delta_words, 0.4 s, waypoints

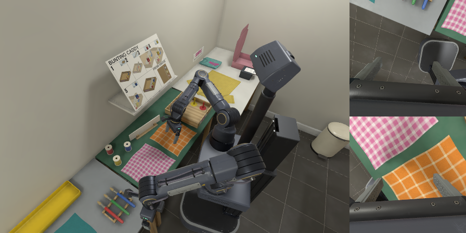R -3 966 745, -20 95 -22, -46 11 88, 110. L -67 812 237, 0 100 0, 29 0 96, 110. Base. Camera 1065, 2 72 69, 100 -2 0

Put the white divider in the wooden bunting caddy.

R left 38 up 38 away 81 tipnear 2 cw 6 tipleft 20 L down 3 away 6 tipaway 0 B500500500
